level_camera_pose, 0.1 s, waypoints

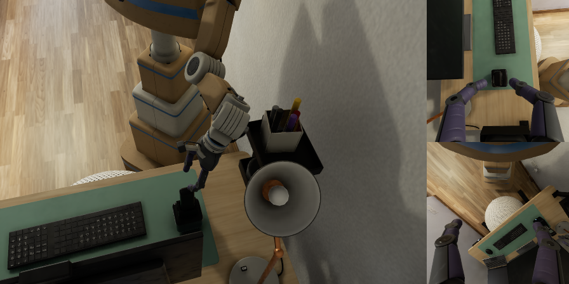R -290 528 858, 0 100 0, 87 0 -50, 126, tips 0 -74 146, 0 74 147. L -31 801 427, -41 90 -14, -25 3 97, 39, tips 0 28 146, 0 -28 146. Camera 1106, 4 83 56, 100 -4 0
R427632465500600500587500450126t500500500i500500500 L492700357459590486475503597039t500500500i500500500

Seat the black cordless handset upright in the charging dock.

done
